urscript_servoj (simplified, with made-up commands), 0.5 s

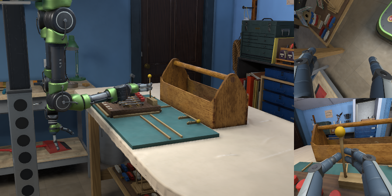R joints -14 -10 105 84 -36 7, 599 -37 1114, 98 17 2, 17 -99 1, 4, tips 0 -11 144, 12 10 147, -12 10 147. L joints 87 -5 59 -3 -71 -63, 161 451 664, 54 2 -84, -74 -47 -49, 126, tips 0 75 145, 12 -74 147, -12 -74 147. Torso joints 753. Base. Camera -150 -1919 1528, 35 91 -23, 93 -36 0
right: servoj([-0.2391, -0.1678, 1.8241, 1.4669, -0.6356, 0.1152])
right: rq_move(247)
right: set_thumb([0.000, -0.011, 0.144])
right: set_index([0.012, 0.010, 0.147])
right: set_middle([-0.012, 0.010, 0.147])
left: servoj([1.5244, -0.0912, 1.0342, -0.0502, -1.2324, -1.0927])
left: rq_move(0)
left: set_thumb([0.000, 0.075, 0.145])
left: set_index([0.012, -0.074, 0.147])
left: set_middle([-0.012, -0.074, 0.147])
set_torso([0.753])
set_base([0.000, 0.000, 0.0000])

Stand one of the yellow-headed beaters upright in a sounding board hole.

right: servoj([-0.2392, -0.1682, 1.8239, 1.4664, -0.6355, 0.1167])
right: rq_move(218)
right: set_thumb([0.000, -0.018, 0.144])
right: set_index([0.012, 0.017, 0.147])
right: set_middle([-0.012, 0.018, 0.147])
set_base([0.000, 0.000, 0.0002])
